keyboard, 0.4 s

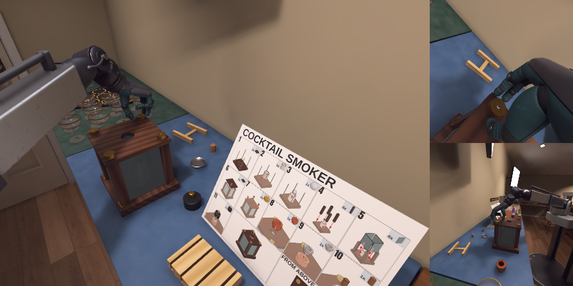R -257 378 730, 0 100 1, 63 -1 78, 35, tips 15 22 122, 24 72 123, 7 72 123, -9 31 78, -18 32 70. Base. Camera 1457, -1 56 83, 100 2 0

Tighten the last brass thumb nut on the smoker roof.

> a9 r23 s7 q1 z7 thumb 0 -3 0 index 0 4 0 middle 0 3 0
